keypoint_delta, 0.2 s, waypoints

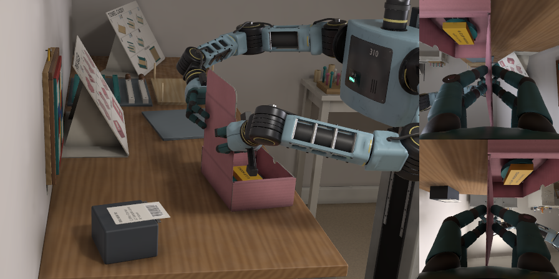R 26 500 1534, 26 48 -84, 95 2 30, 5, tips 19 -11 128, 19 10 128, -19 12 128, -19 -10 128. L 78 499 1372, -28 48 83, -95 -2 -31, 3, tips 19 11 128, 19 -9 128, -19 -10 128, -19 11 128. Base. Camera 661, 2 34 94, 100 -6 0

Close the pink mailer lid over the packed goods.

R500499500505501502496501499t500507498i500486494m500485494r500515495 L500500500505500501496500498t500492497i500514493m500514494r500484493 B500500500
